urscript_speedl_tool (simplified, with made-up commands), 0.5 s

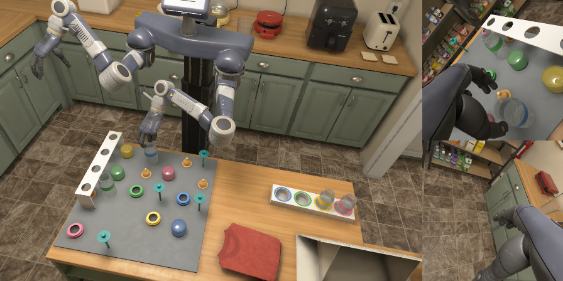R -570 709 997, 0 100 0, -71 0 -71, 96, tips 15 -12 123, 21 106 124, 4 106 125, -13 107 122, -28 104 102. L -207 959 884, 0 100 0, 50 0 87, 56, tips 14 -11 124, 24 -82 125, 7 -83 125, -10 -41 66, -22 -40 59. Base. Camera 1113, 5 73 68, 100 -7 0

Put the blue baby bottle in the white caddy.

right: speedl(in_tool([0.000, 0.000, 0.000, 0.00, 0.00, 0.00]), a=5)
right: rq_move(0)
right: set_thumb([0.000, 0.000, 0.000])
right: set_index([0.000, 0.000, 0.000])
right: set_middle([0.000, 0.000, 0.000])
right: set_ring([0.000, 0.000, 0.000])
right: set_little([0.000, 0.000, 0.000])
left: speedl(in_tool([-0.002, 0.002, 0.058, 0.00, 0.00, 0.00]), a=5)
left: rq_move(113)
left: set_thumb([0.001, -0.006, 0.000])
left: set_index([0.000, 0.005, 0.000])
left: set_middle([0.000, 0.005, 0.000])
left: set_ring([0.000, 0.000, 0.000])
left: set_little([0.000, 0.000, 0.000])
set_base([0.000, 0.000, 0.000])
